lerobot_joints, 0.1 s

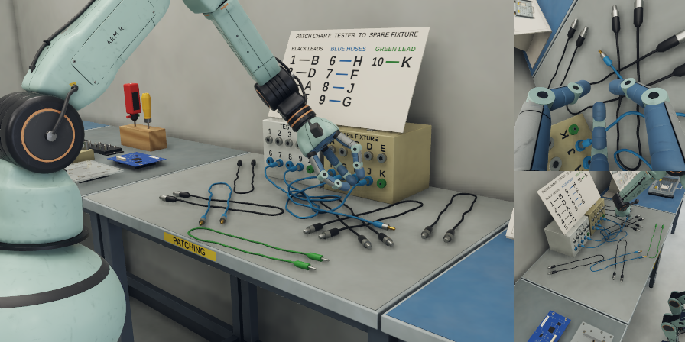R joints 3 33 100 -65 44 -58, 538 -194 94, 18 -65 -74, -21 71 -68, 27, tips 0 -21 147, 19 11 147, -18 10 147. Torso joints 272. Base. Camera -370 -846 415, 67 69 -26, 71 -70 -4
{"j1.pos": 3.4, "j2.pos": 32.9, "j3.pos": 100.3, "j4.pos": -65.2, "j5.pos": 44.3, "j6.pos": -58.1, "grip.pos": 19, "thumb_x.pos": 0.0, "thumb_y.pos": -21.2, "thumb_z.pos": 146.5, "index_x.pos": 18.9, "index_y.pos": 11.0, "index_z.pos": 146.9, "middle_x.pos": -18.2, "middle_y.pos": 10.5, "middle_z.pos": 146.6, "t1.pos": 272.0, "forward.pos": 0.0, "left.pos": 0.0, "turn_left.pos": 0.0}

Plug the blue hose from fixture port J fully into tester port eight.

{"j1.pos": 1.4, "j2.pos": 38.8, "j3.pos": 96.4, "j4.pos": -69.3, "j5.pos": 54.4, "j6.pos": -46.3, "grip.pos": 19, "thumb_x.pos": 0.0, "thumb_y.pos": -21.3, "thumb_z.pos": 146.5, "index_x.pos": 19.6, "index_y.pos": 11.4, "index_z.pos": 147.0, "middle_x.pos": -18.8, "middle_y.pos": 10.9, "middle_z.pos": 146.5, "t1.pos": 272.0, "forward.pos": 0.1, "left.pos": 0.0, "turn_left.pos": 0.0}
